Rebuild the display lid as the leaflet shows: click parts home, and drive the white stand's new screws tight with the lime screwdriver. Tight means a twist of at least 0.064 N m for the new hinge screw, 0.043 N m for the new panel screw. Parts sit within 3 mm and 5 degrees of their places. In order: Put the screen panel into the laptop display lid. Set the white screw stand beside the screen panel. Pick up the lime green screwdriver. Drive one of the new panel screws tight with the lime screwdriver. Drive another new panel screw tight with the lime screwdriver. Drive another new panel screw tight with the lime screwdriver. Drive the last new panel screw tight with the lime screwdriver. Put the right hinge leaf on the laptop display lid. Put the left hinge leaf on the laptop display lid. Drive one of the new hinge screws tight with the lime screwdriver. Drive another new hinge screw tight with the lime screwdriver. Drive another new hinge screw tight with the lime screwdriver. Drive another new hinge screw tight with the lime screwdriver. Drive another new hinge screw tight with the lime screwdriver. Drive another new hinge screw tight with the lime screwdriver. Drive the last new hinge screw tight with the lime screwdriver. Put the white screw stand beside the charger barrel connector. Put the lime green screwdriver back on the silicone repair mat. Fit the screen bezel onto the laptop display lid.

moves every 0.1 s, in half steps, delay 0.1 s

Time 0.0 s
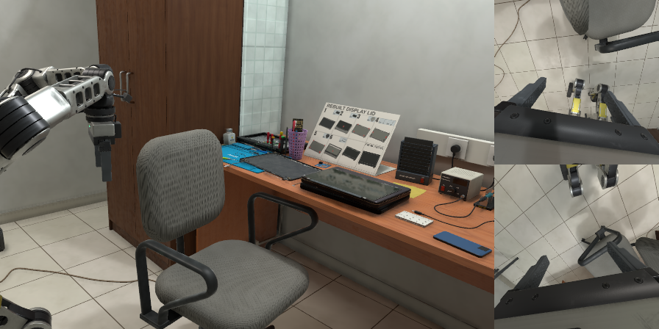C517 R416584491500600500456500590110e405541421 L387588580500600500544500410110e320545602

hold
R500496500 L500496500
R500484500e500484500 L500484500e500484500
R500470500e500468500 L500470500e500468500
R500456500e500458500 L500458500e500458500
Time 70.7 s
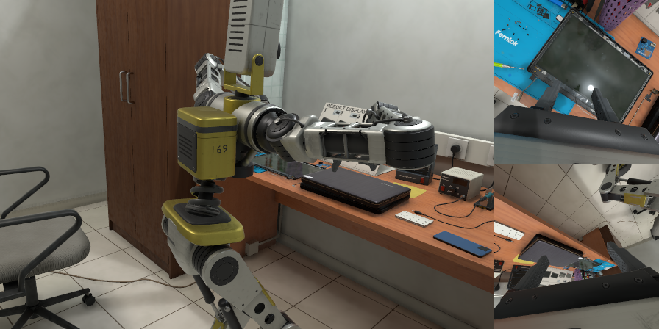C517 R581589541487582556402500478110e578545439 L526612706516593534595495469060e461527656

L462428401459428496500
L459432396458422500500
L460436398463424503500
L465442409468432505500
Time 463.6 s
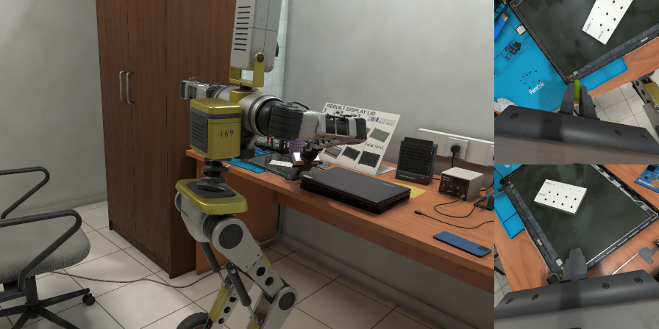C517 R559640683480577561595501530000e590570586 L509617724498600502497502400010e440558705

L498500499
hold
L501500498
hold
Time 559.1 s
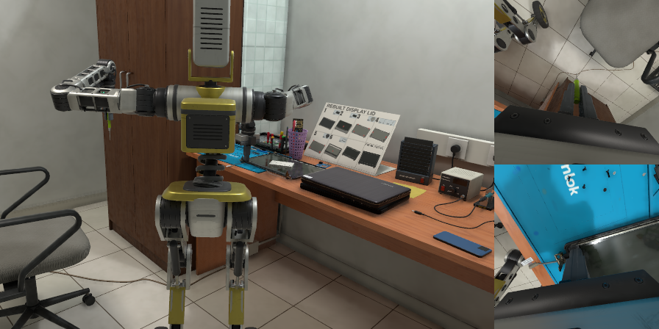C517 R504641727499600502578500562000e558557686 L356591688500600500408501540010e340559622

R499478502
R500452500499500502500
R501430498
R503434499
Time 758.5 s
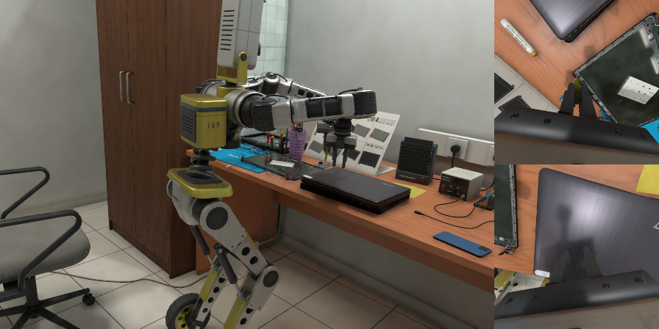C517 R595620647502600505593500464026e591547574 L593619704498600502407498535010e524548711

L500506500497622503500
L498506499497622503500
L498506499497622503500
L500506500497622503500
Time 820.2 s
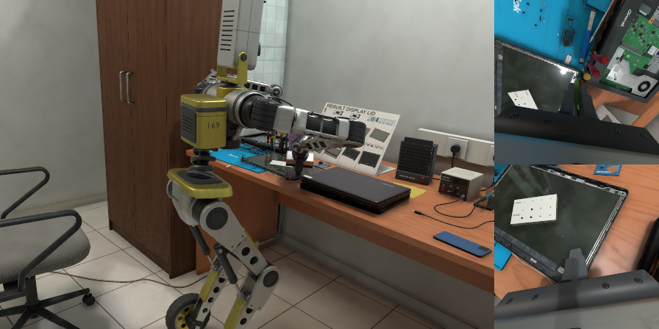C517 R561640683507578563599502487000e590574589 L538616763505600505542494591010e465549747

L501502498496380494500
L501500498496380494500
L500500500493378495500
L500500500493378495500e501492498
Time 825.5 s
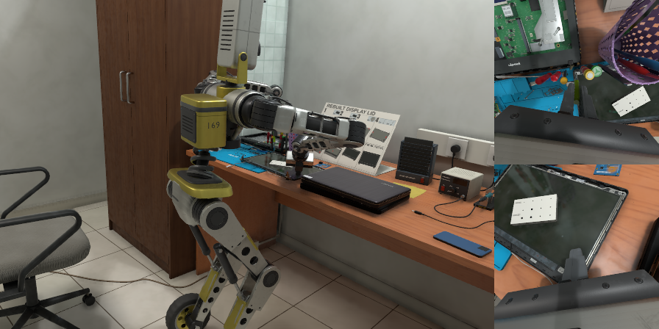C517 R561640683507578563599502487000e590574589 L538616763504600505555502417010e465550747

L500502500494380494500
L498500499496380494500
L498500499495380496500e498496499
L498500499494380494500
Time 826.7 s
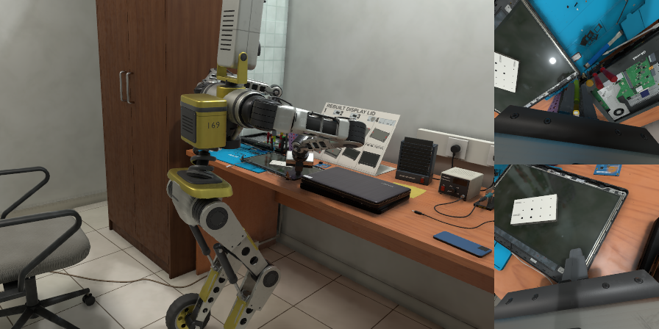C517 R561640683507578563599502487000e590574589 L538616763505600505487496599010e465548747

L501502498493380495500e503494499
L502500501496380494500
L502498501496380494500
L502500501493380495500
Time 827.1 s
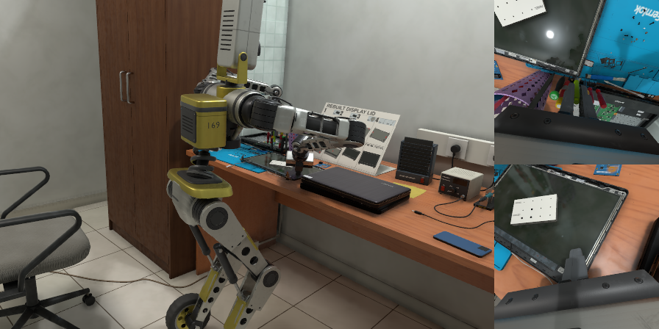C517 R561640683507578563599502487000e590574589 L538616762505600505414502552010e465547747

L500502500493378495500e501492498
L500500500496378494500
L502500501496380494500
L501500503493380495500
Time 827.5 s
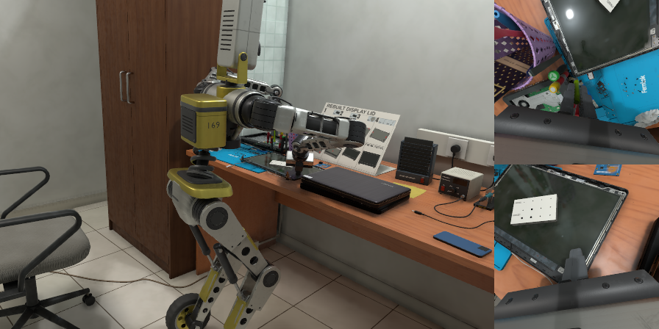C517 R561640683507578563599502487000e590574589 L538616762505600505411507454010e466547747

L502500501493380495500e505490498
L502500501494380494500
L500502500496388494500
L497506501497430497500
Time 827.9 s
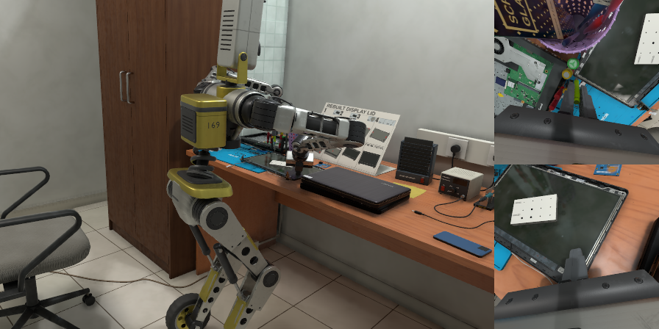C517 R561640683507578563599502487000e590574589 L538616763505600505469506405010e466545747

L499508502498474499500
hold
L500506500500508500500
L500506500504550501500
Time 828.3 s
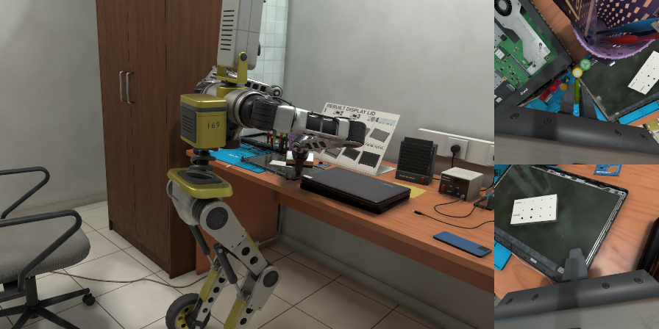C517 R561640683507578563599502487000e590574589 L538617763505600504489505401010e467546747

L500506500505596504500
L500506500504618506500e500502500
L500506500506622506500
L501506498506624506500
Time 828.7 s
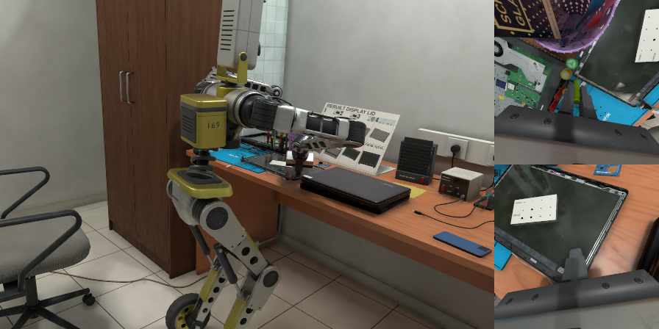C517 R561640683507578563599502487000e590574589 L538617763505600504429507430010e466546747

L500506500506624506500
L500506500505622504500
L500506500505622504500e496502501
L497506501504624506500
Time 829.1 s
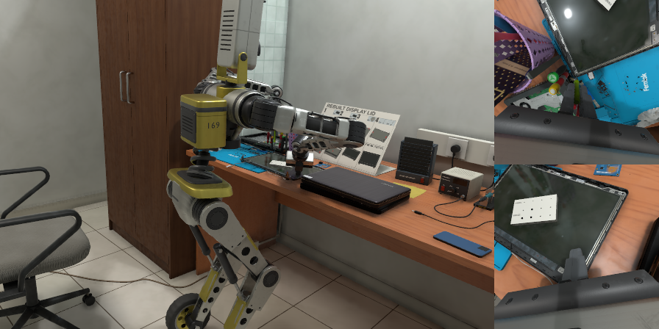C517 R561640683507578563599502487000e590574589 L538617762505600505403504523010e466547747

L499506502506624506500
L499506502507622505500
L499506502505622504500e496502501
L499506502504622506500
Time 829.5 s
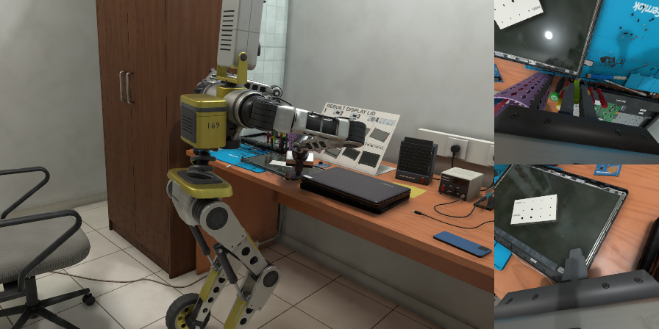C517 R561640683507578563599502487000e590574589 L538617762505600505448498585010e465548747

L499506502506622506500
L499506502506622506500
L499506502504624506500
L499506502505624504500e500498500
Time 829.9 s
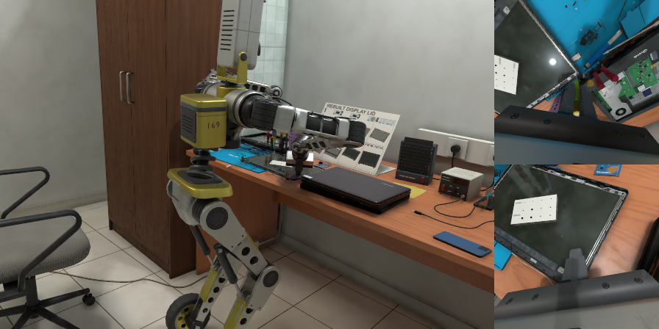C517 R561640683507578563599502487000e590573589 L538617763504600505534494594010e465549747

L499506502507622505500
L501506503507622505500
L501506503506622506500
L501506503506622506500
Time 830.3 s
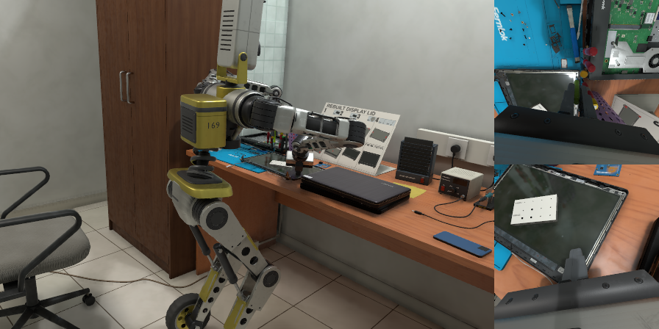C517 R561640683507578563599502487000e590574589 L538617763505600505595494531010e465550747

L501506503506622506500
L501506503506624506500e500502500
L499506502506624506500
L500506500506622506500
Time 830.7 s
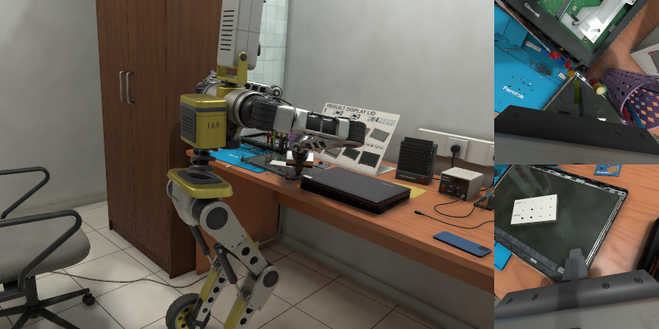C517 R561640683507578563599502487000e590573589 L538617763505600505583499445010e465550747

L500506500504614506500
L502506501503574503500e498500499
hold
hold
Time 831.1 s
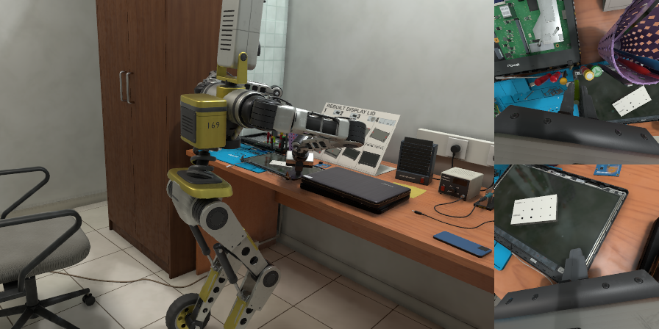C517 R561640683507578563599502487000e590574589 L538617763505600504533503406010e465550747

hold
L500500500
L500496500500494500500
L499494502499452497500
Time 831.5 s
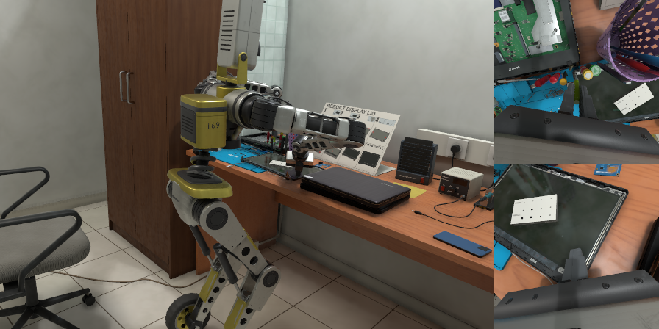C517 R561640683507578563599502487000e590574589 L538617763505600505535503406010e465550747

L499496502496406494500
L500500500494384494500e498494499
L500502500493380495500
L500500500493380495500
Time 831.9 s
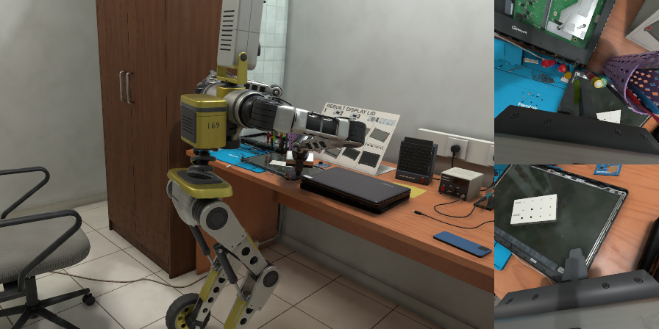C517 R561640683507578563599502487000e590574589 L538616763505600505591498458010e465550747

L500500500494380494500
L498500499496380494500e498494499
L498500499495380496500
L500500500494380494500
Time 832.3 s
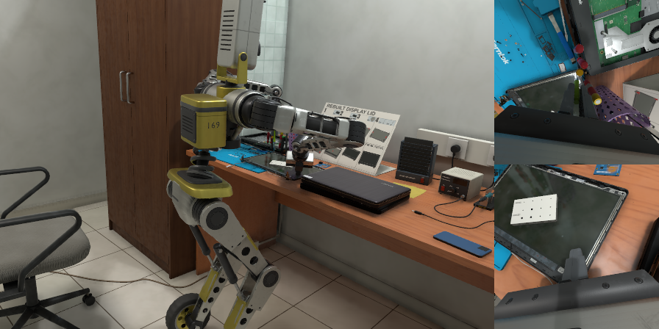C517 R561640683507578563599502487000e590574589 L538616763505600505589494545010e465549747

L500502500494380494500
L500502500494380494500e503490499
L500500500496380494500
L501498498495380496500
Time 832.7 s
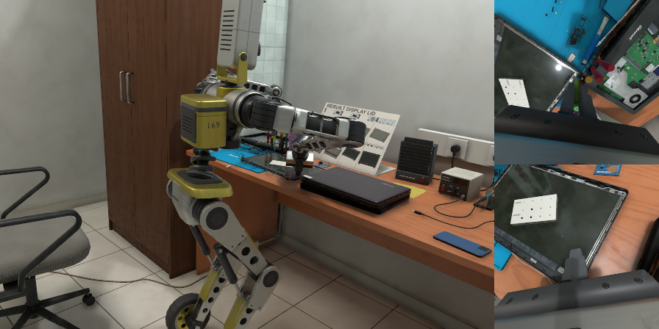C517 R561640683507578563599502487000e590574589 L538616763505600505521494598010e465548747

L500500500493380495500
L502500501494378494500
L500500500496378494500
L501500498496380494500e503492499
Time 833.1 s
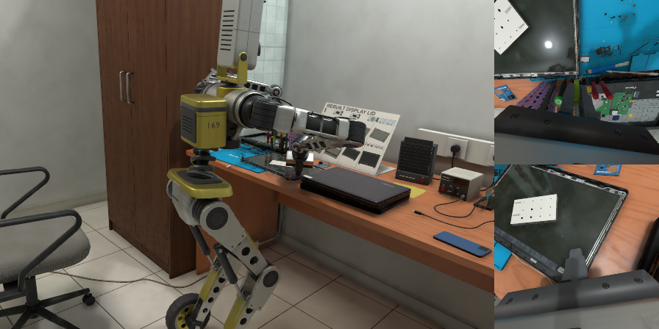C517 R561640683507578563599502487000e590574589 L538616763505600505436499577010e465548747

L501502498494380494500
L502500501494380494500
L502500501493380495500
L502500501493380495500e507492498
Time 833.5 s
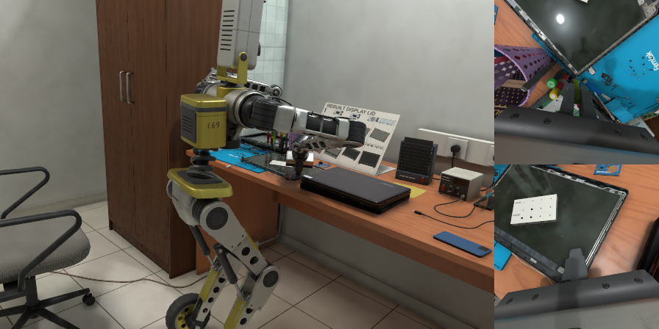C517 R561640683507578563599502487000e590574589 L538616762505600505400505498010e466547747

L502500501494380494500
L502500501496380494500
L500500500493380495500
L499502502493380495500
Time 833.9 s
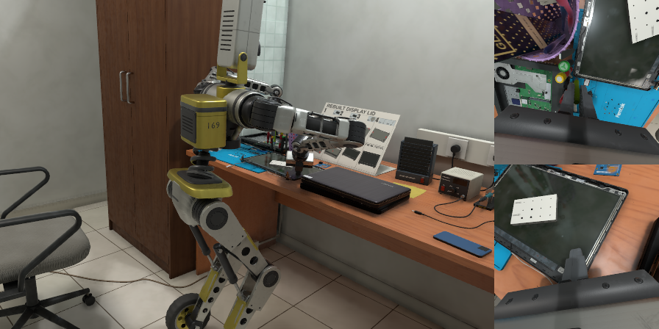C517 R561640683507578563599502487000e590574589 L538616762505600505440507421010e466546747

L499502502495386496500e501492498
L500506500497428497500
L502506501
L499506502
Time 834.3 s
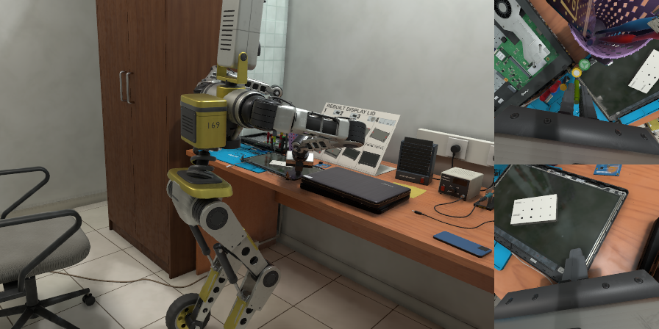C517 R561640683507578563599502487000e590574589 L538617763505600505490505401010e467545747

L499506502500508500500
L500506500503550503500
L500506500505596504500
L500506500506618506500
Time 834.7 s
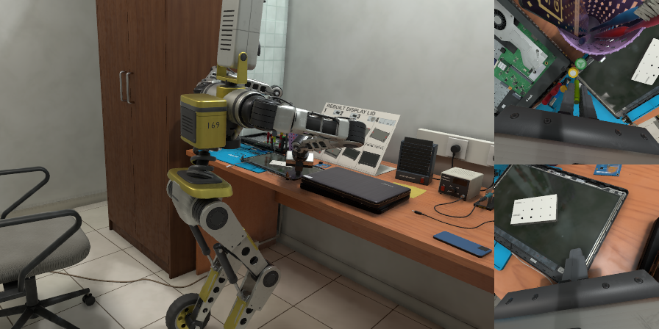C517 R561640683507578563599502487000e590574589 L538617763505600505456506410010e466546747

L498506499506622506500e502502501
L498506499506622506500
L497506501505622504500
L499506502504622506500
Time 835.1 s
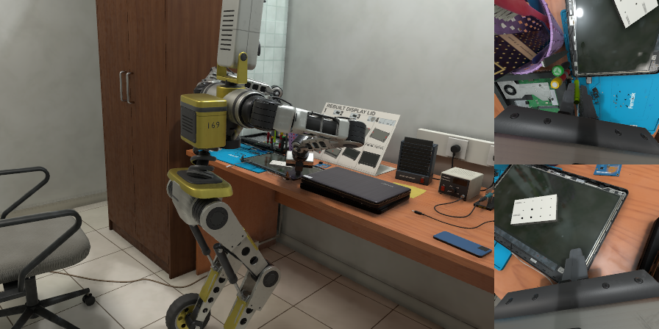C517 R561640683507578563599502487000e590574589 L538617762505600504403506478010e466547747

L499506502506624506500e500502500
L500506500507624505500
L499506502507622505500
L499506502507622505500
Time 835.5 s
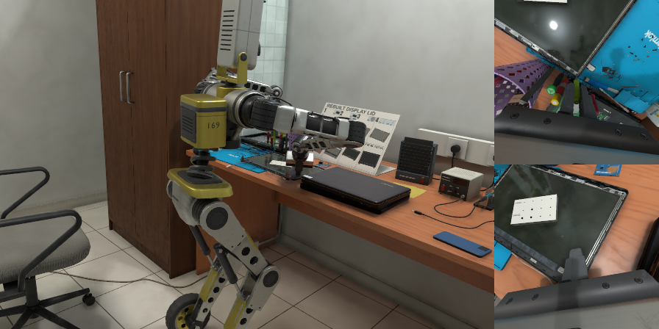C517 R561640683507578563599502487000e590574589 L538617762504600505422500563010e466548747

L499506502505624504500e496502501
L499506502504624506500
L499506502506622506500
L499506502506622506500
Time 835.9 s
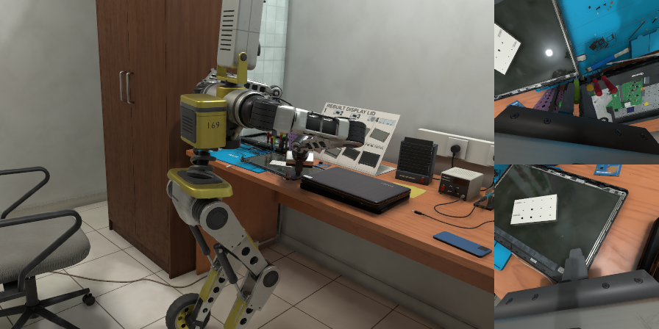C517 R561640683507578563599502487000e590574589 L538617762504600505501495600010e466548747

L499506502505622504500
L499506504504622506500e502502501
L501506503506624506500
L501506503506624506500
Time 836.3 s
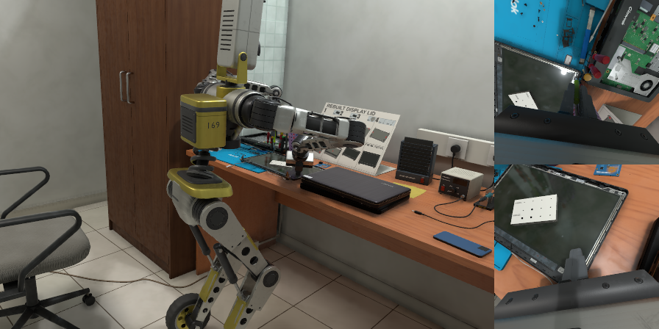C517 R561640683507578563599502487000e590573589 L538617763504600505579494561010e465549747

L501506503505622504500
L501506503505622504500e500500500
L501506503507622505500
L502506501506624506500
